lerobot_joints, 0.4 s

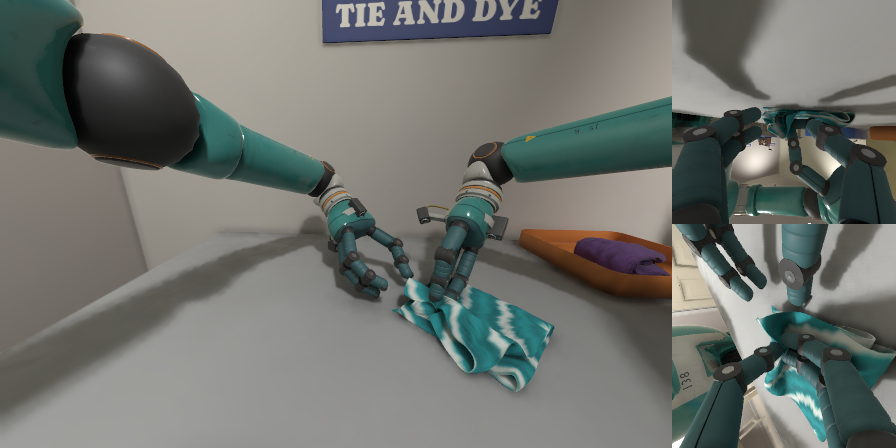R joints 88 47 -74 66 -52 89 -109, 474 -104 29, -55 45 -70, 55 -43 -72, 0, tips 0 -9 146, 12 5 147, -12 5 148. L joints 95 16 -76 23 -42 97 -24, 505 -42 31, -61 -57 -56, 69 -73 -1, 50, tips 0 34 145, 12 -33 146, -12 -33 146. Torso joints 428. Base. Head 6 17. Camera 195 10 208, 95 10 -29, 10 -99 0
{"right_j1.pos": 88.4, "right_j2.pos": 46.8, "right_j3.pos": -74.2, "right_j4.pos": 65.7, "right_j5.pos": -51.7, "right_j6.pos": 89.4, "right_j7.pos": -109.2, "right_grip.pos": 0, "right_thumb_x.pos": 0.0, "right_thumb_y.pos": -8.9, "right_thumb_z.pos": 146.5, "right_index_x.pos": 11.5, "right_index_y.pos": 5.0, "right_index_z.pos": 146.6, "right_middle_x.pos": -11.5, "right_middle_y.pos": 4.5, "right_middle_z.pos": 147.7, "left_j1.pos": 95.1, "left_j2.pos": 16.2, "left_j3.pos": -76.4, "left_j4.pos": 23.3, "left_j5.pos": -41.9, "left_j6.pos": 97.2, "left_j7.pos": -23.8, "left_grip.pos": 39, "left_thumb_x.pos": 0.0, "left_thumb_y.pos": 34.1, "left_thumb_z.pos": 145.2, "left_index_x.pos": 11.5, "left_index_y.pos": -32.8, "left_index_z.pos": 146.5, "left_middle_x.pos": -11.5, "left_middle_y.pos": -32.6, "left_middle_z.pos": 146.3, "t1.pos": 427.9, "forward.pos": 0.0, "left.pos": 0.0, "turn_left.pos": 0.0, "pan.pos": 5.8, "tilt.pos": 17.1}

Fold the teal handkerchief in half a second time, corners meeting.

{"right_j1.pos": 88.4, "right_j2.pos": 47.0, "right_j3.pos": -74.1, "right_j4.pos": 65.5, "right_j5.pos": -51.7, "right_j6.pos": 89.7, "right_j7.pos": -109.4, "right_grip.pos": 0, "right_thumb_x.pos": 0.0, "right_thumb_y.pos": -11.4, "right_thumb_z.pos": 144.5, "right_index_x.pos": 11.5, "right_index_y.pos": 11.0, "right_index_z.pos": 146.1, "right_middle_x.pos": -11.5, "right_middle_y.pos": 9.5, "right_middle_z.pos": 146.2, "left_j1.pos": 95.1, "left_j2.pos": 16.2, "left_j3.pos": -76.4, "left_j4.pos": 23.2, "left_j5.pos": -41.9, "left_j6.pos": 97.2, "left_j7.pos": -23.8, "left_grip.pos": 40, "left_thumb_x.pos": 0.0, "left_thumb_y.pos": 33.6, "left_thumb_z.pos": 145.3, "left_index_x.pos": 11.5, "left_index_y.pos": -33.1, "left_index_z.pos": 146.5, "left_middle_x.pos": -11.5, "left_middle_y.pos": -32.8, "left_middle_z.pos": 146.3, "t1.pos": 427.9, "forward.pos": 0.0, "left.pos": 0.0, "turn_left.pos": 0.0, "pan.pos": 5.8, "tilt.pos": 17.1}
